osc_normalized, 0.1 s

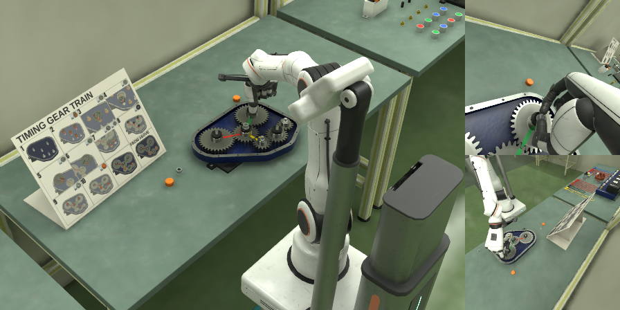R 566 -299 64, 1 1 -100, 61 -79 0, 1, tips 25 51 154, 28 83 157, 9 64 89, -15 61 79, -31 60 72. Base. Camera -486 934 1322, 51 -54 -67, -73 -68 0

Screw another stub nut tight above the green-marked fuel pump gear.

[0.000, 0.000, 0.000, -0.002, -0.002, -0.202, 1.00, 0.006, -0.005, -0.001, 0.000, 0.000, 0.000, 0.000, 0.000, 0.000, -0.003, 0.006, 0.001, 0.000, 0.000, 0.000, 0.000, 0.000, 0.000]
